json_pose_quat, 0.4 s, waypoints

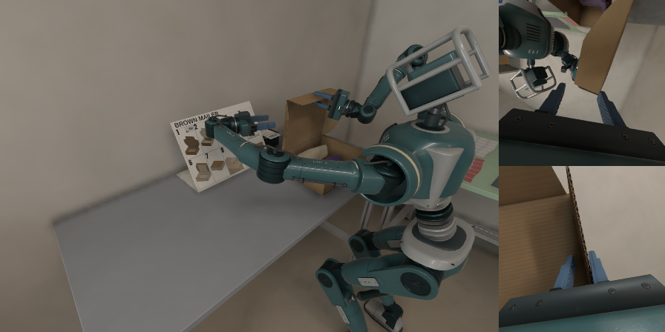R 448 12 326, 93 32 18, -19 1 98, 26. L 473 261 281, -39 -92 -1, 92 -39 5, 59. Base. Camera -161 895 624, 66 -55 -52, -65 -76 -2
{"right": {"position": [0.448, 0.012, 0.326], "rotation": [0.468, 0.355, 0.534, 0.608], "gripper": 0.026}, "left": {"position": [0.473, 0.261, 0.281], "rotation": [0.401, 0.603, 0.378, -0.577], "gripper": 0.059}, "base": [0.000, 0.000, 0.000]}

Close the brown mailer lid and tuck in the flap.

{"right": {"position": [0.441, 0.010, 0.337], "rotation": [0.393, 0.434, 0.588, 0.558], "gripper": 0.084}}
